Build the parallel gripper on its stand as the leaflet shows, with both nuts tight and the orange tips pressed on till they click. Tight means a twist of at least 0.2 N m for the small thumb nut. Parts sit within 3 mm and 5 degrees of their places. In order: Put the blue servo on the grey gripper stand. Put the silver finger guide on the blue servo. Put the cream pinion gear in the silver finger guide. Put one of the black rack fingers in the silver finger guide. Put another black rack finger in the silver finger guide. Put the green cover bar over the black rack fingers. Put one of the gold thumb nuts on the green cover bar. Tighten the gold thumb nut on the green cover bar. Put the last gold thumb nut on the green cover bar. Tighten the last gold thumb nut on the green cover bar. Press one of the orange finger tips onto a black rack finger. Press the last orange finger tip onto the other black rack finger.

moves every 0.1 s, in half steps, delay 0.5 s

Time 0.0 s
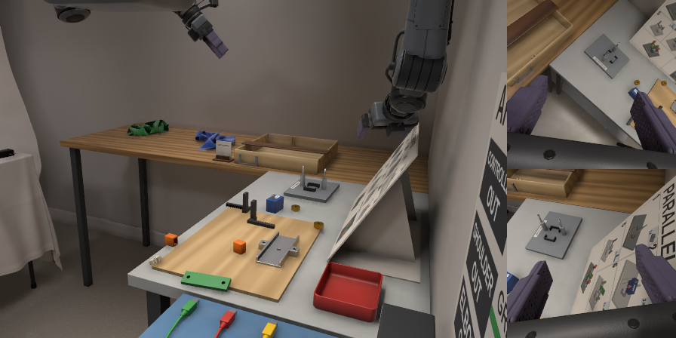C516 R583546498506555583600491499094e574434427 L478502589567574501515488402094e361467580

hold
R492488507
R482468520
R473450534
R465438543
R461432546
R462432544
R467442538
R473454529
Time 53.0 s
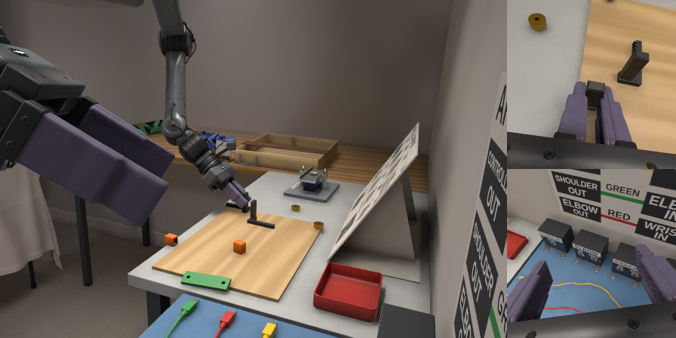C516 R485522317583555507515491401094e409412302 L499601511571563468459500409015e442492569

L501446503500494500500
L502432505503486499500
L518424519505476498500
L535426534505468498500
L551446548506464496500
L558466556508464497500
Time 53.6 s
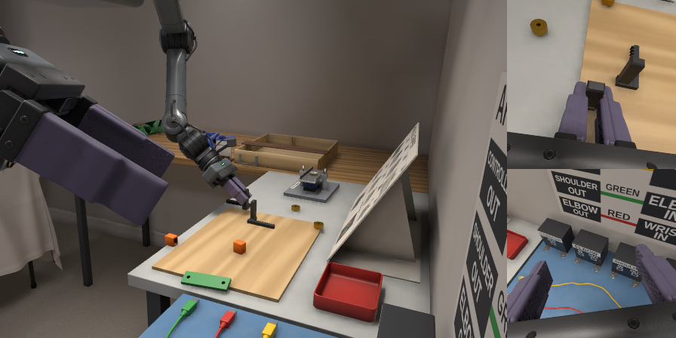C516 R485522317583555508515491401094e409412302 L500594512571563469461500408015e443487573

L559478558507464499500
L559484558507464499500
L555490557506464501500
L552494555506464501500
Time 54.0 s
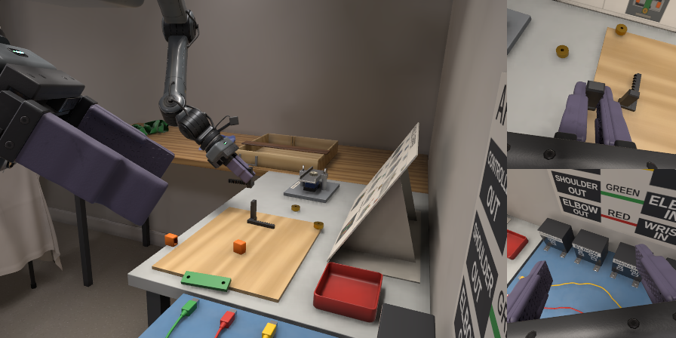C516 R485522317583555508515491401094e409412302 L506579519577563489482504402015e445481577

L552494555508464502500
L549496551507462503500
L549496551507462503500
L548496553506464501500
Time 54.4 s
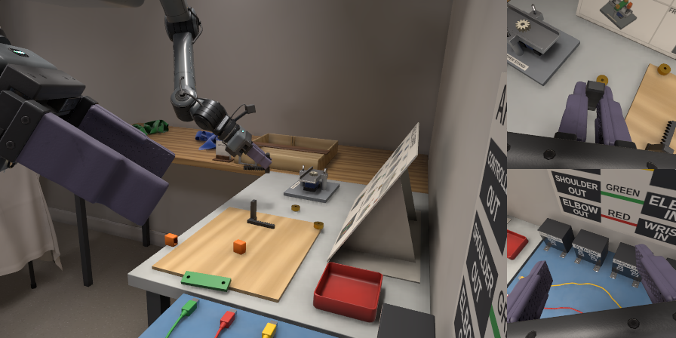C516 R485522317583555507515491401094e409412302 L519576531577563513509509401015e447482576

L546498552505464503500
L546498552506464505500
L549498551506464505500
L550500554505464504500
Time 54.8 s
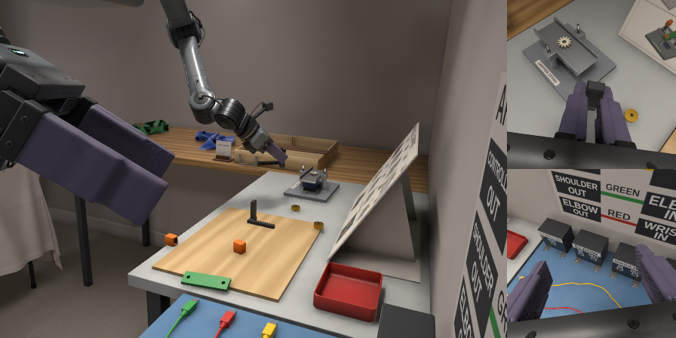C516 R485522317583555507515491401094e409412302 L529575542570563534533514407015e449487573

L552502555505464504500
L553502556505464504500
L558506560505464504500
L558514560505466504500
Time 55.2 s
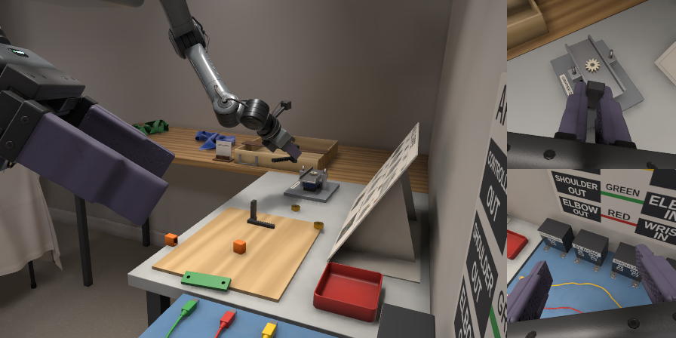C516 R485522317583555507515491401094e409412302 L539574554556562555556520420015e453494567

L550528550503472503500
L535540534503478503500
L517542517501486503500
L505536504499492502500
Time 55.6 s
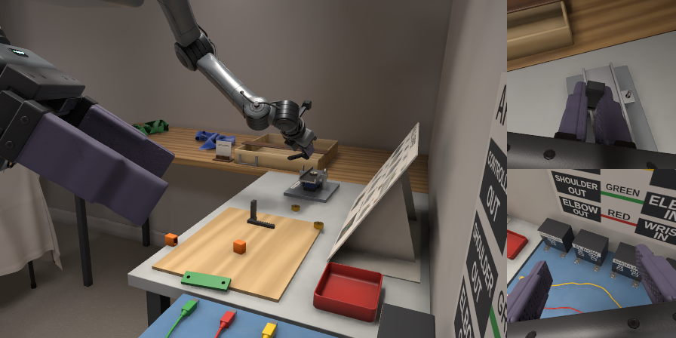C516 R485522317583555507515491401094e409412302 L551575566537561570576524439015e462502557

L497522501
hold
L500500500
hold
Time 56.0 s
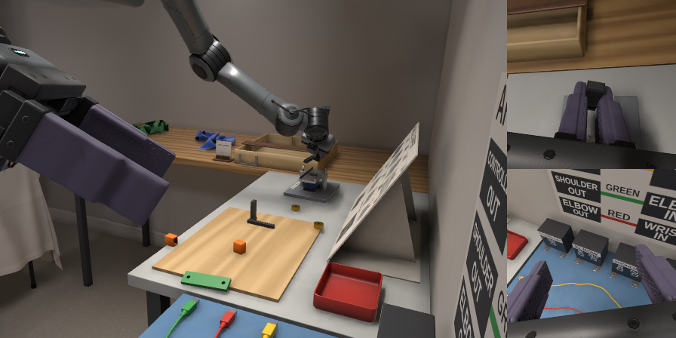C516 R485522317583555507515491401094e409412302 L561582576519560577586528457015e474507544

L500500500502500501500
L502504501
L503510499503500499500
L501510498
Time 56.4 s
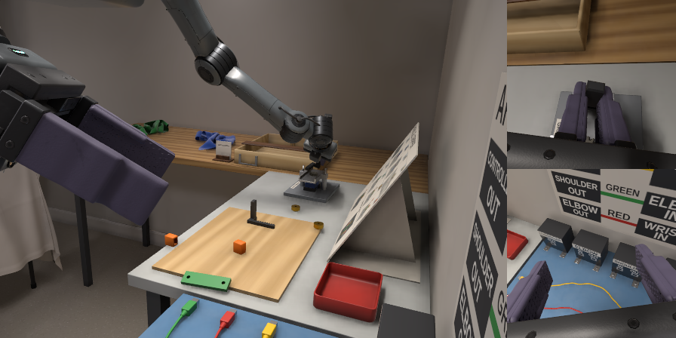C516 R485522317583555507515491401094e409412302 L561586576517561578586529459015e475508541

L500508500502500501500
L500506500
L503504497
L503502497498500499500
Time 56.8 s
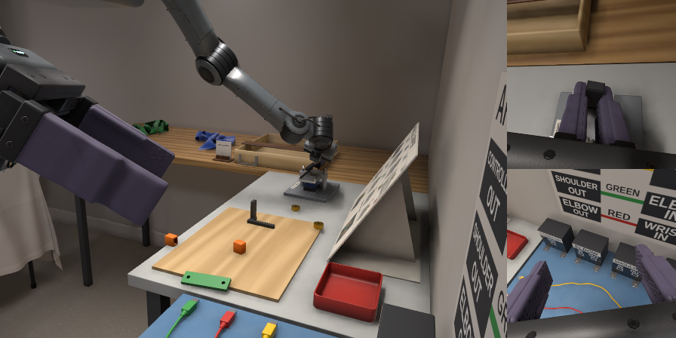C516 R485522317583555507515491401094e409412302 L561587576517560578586529459015e476508540

L503500499496500494500
L497500501492500483500
L494498504487500472500
L491498505484500468500e444512520
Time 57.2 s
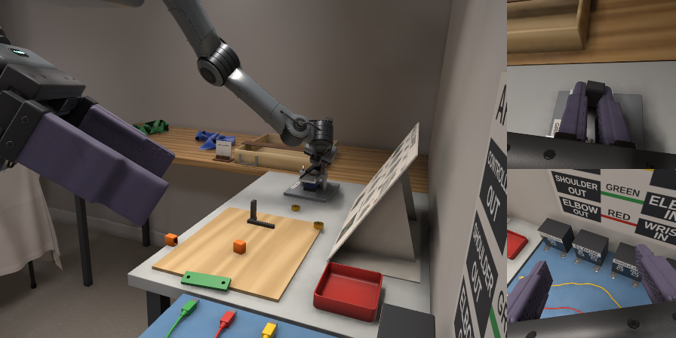C516 R485522317583555507515491401094e409412302 L561588576517559579586530459015e477508538

L493498506486500469500
L497498503491500481500
hold
hold
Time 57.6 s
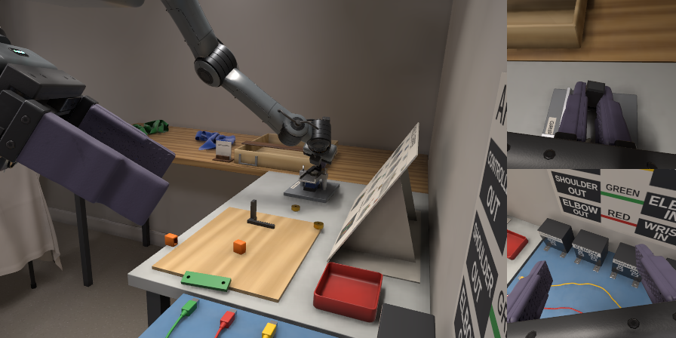C516 R485522317583555508515491401094e409412302 L561588576524562575589517458015e472509541

hold
hold
L498504499
L499506497
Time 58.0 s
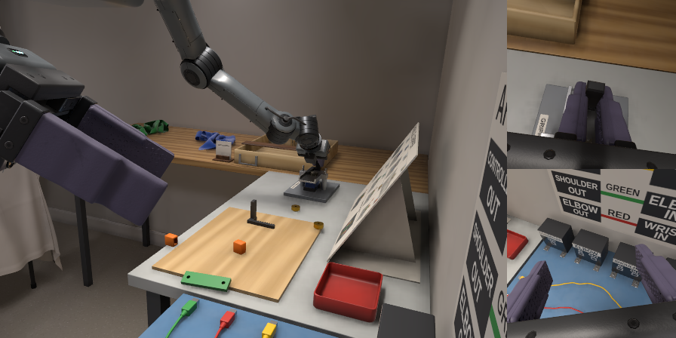C516 R485522317583555508515491401094e409412302 L560588577533563571590500457015e465511544

L499506497
L501504498500500500515
L501502498500500500513
hold
hold
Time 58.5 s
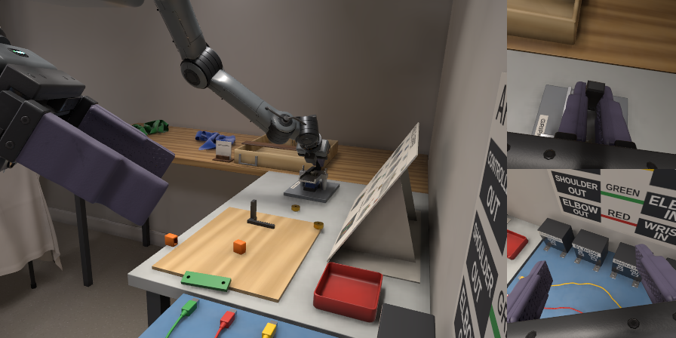C516 R485522317583555507515491401094e409412302 L560588577533563571590500457015e465511543

L500498500
L498480495
L493458486
L491436481500504500500
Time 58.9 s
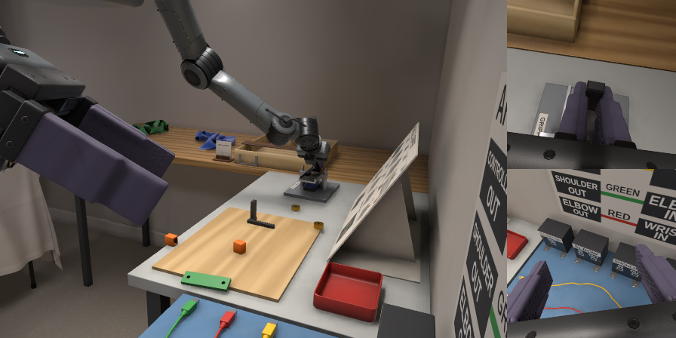C516 R485522317583555507515491401094e409412302 L560589576533563571590501457030e465511543

L488426474500510500507
L469444457500522500500
L450474437499532502510e440474549
L443496432498536504500
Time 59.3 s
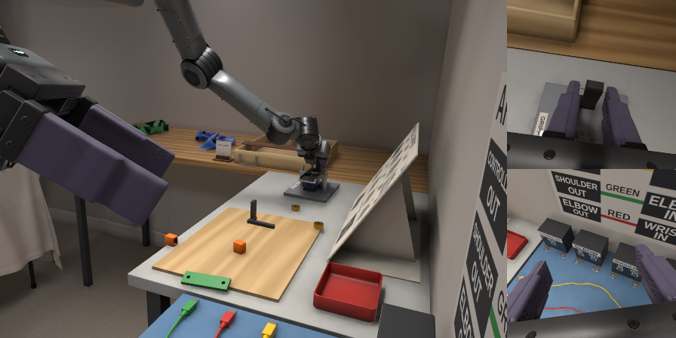C516 R485522317583555508515491401094e409412302 L559586575533563571590500457028e463510546

L451502435497538501500
L456504442497538501500
L455508444499536502500
L459508446499536502500
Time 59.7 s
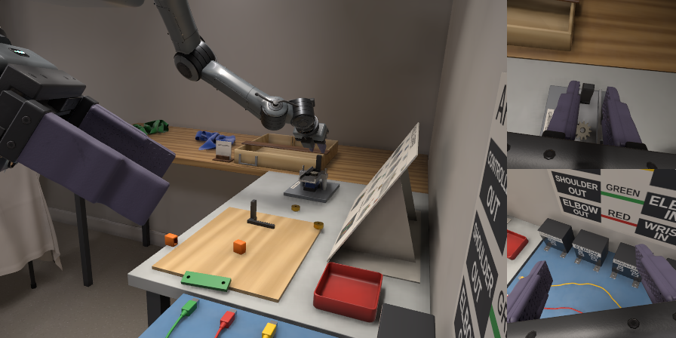C516 R485522317583555508515491401094e409412302 L554573567542563566584500446037e453504557

L460506448497538501500
L460506448497538501500
L460508448498538504500e485470522
L462510449498538504500
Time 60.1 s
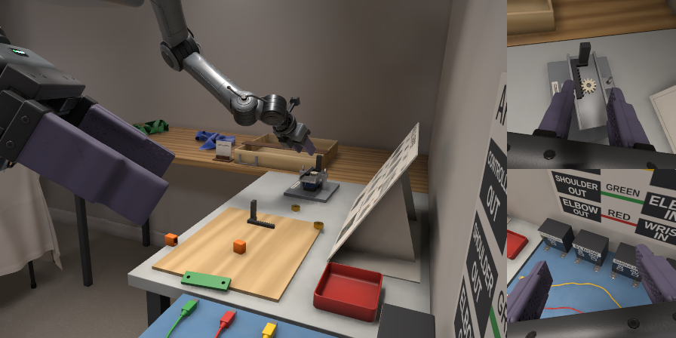C516 R485522317583555508515491401094e409412302 L543573553557565551566500425038e444497565

L461510451499536502500
L459508450499536502500
L458510448499538502500
L456510447499538502500
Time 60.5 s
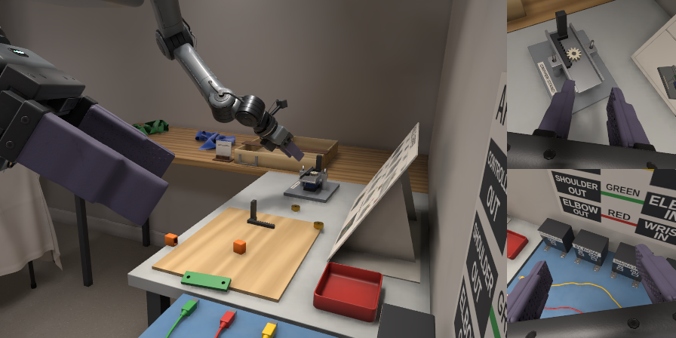C516 R485522317583555508515491401094e409412302 L533575540569566530539500408038e440490571

L455510446499536502500
L454510443500536504500
L452510442500538504500
L448512441499538502500
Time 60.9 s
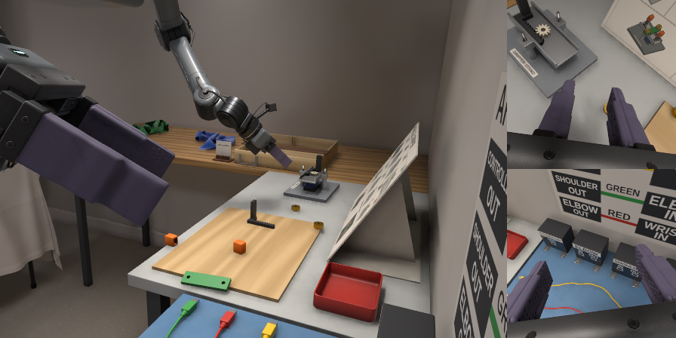C516 R485522317583555508515491401094e409412302 L524577529573568509512500401038e439484575

L444514436499536502500
L444516434501532503500
L451516440501528503500
L467520458499518502500
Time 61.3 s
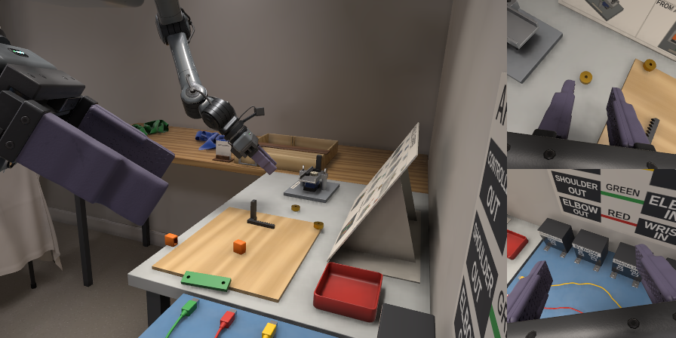C516 R485522317583555507515491401094e409412302 L515579518572569491487500401038e440481577

L483522475500510500500
L494514489500506500500
hold
L501500503
